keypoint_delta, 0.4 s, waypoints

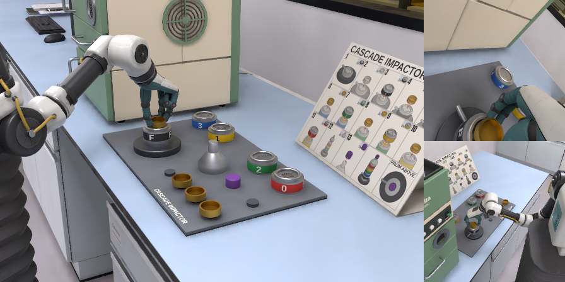R -138 489 1300, 0 100 0, 56 0 83, 37, tips 15 19 124, 24 71 125, 7 72 126, -10 43 56, -22 42 51. Base. Camera 581, 0 39 92, 100 0 0

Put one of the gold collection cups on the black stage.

R499502500507499512491499488t503519496i499490498m500492498r500500500l501500501 B500500500
